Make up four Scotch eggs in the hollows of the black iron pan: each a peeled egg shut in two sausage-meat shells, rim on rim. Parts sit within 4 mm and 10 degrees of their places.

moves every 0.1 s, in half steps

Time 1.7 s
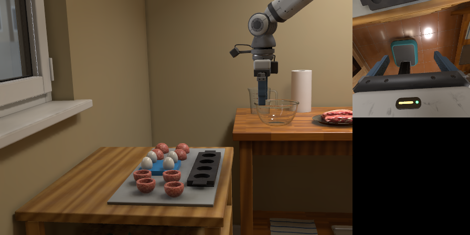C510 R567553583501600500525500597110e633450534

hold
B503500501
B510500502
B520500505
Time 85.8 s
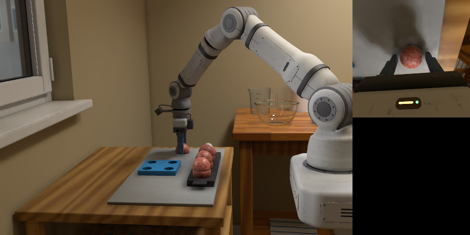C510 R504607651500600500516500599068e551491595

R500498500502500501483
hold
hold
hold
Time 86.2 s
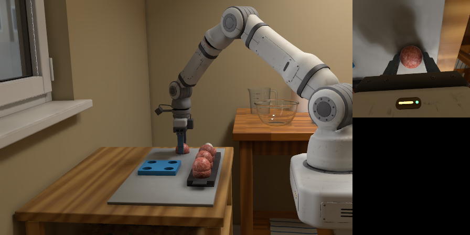C510 R504607651500600501516499599053e551491595

hold
hold
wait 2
R503482499
R504462495
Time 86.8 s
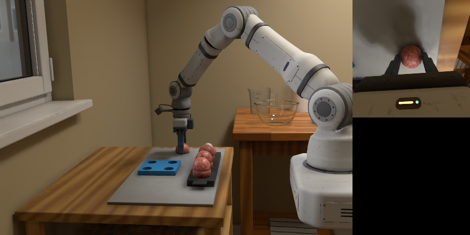C510 R504606651500600500516500599052e552490594

R515440480
R528432464
R542436446
R550450432498500499500
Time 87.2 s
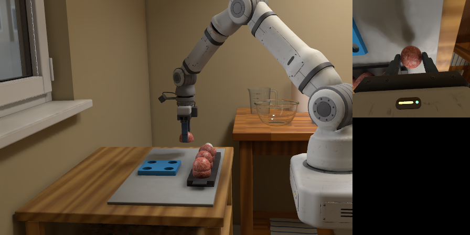C510 R509594644500600501516499599052e558478587

R555466425
R557478424
R556488428
R549494434500498500500
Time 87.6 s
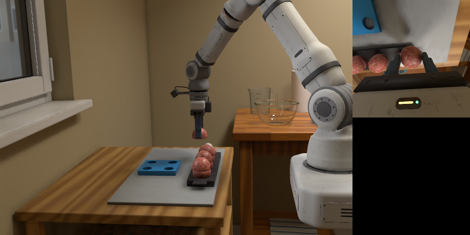C510 R521588628500600500516500599052e566467576

R538502451
R524504467
R512504486
hold
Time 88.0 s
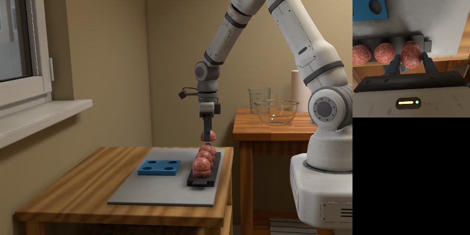C510 R526589621499600501515500599052e570463572

R501500498
hold
R500502500
R500516500
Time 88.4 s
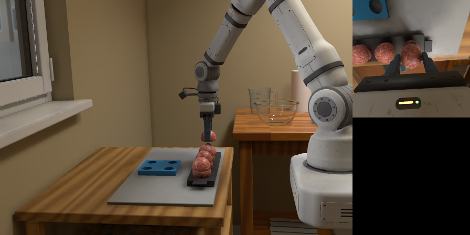C510 R526589621500600500515500599052e570463572

R500530500498502499500
R500532500
R499528502500502500500
R500520500
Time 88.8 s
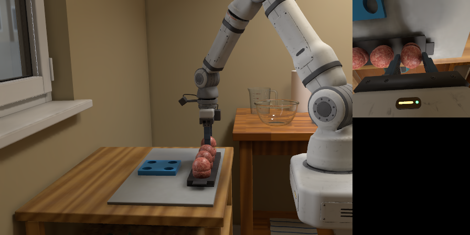C510 R526595621500600500517500599052e567466575

R501514498
R500508500
R500504500500500500511
hold
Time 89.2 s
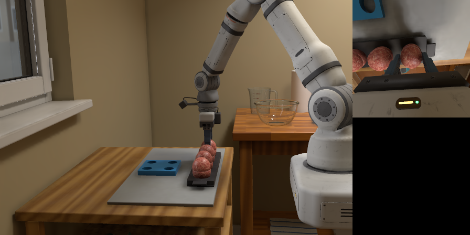C510 R526597621500600500517500599054e566467576

hold
hold
hold
hold
R500482500
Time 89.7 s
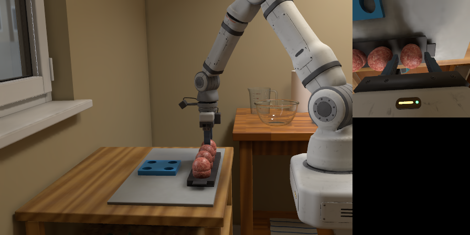C510 R526597621500600500517500599063e566467576

R500460500500500500527
R501432498
R500416496
R493408484
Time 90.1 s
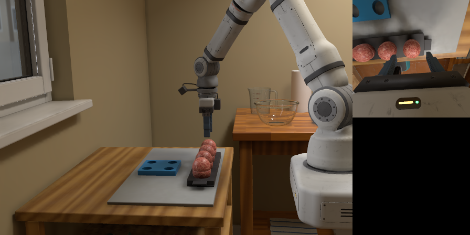C510 R526582620500600500517500599076e571462570

R485410474
R482416469
R484426470
R488444478
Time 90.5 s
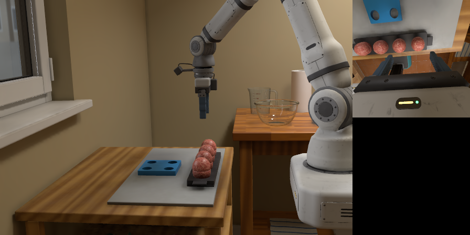C510 R523565614500600500517500599090e578456560

R491464485
R495482491
R499494497
hold
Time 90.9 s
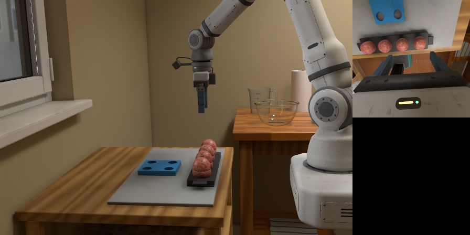C510 R522562612500600500517500599090e579455557

hold
hold
hold
hold
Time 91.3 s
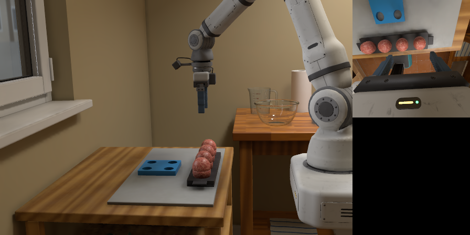C510 R522562612500600500517500599090e579455557

hold
hold
hold
hold
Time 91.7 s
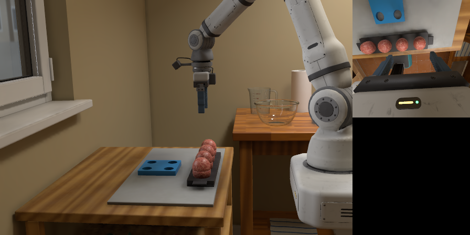C510 R522562612500600500517500599090e579455557

done
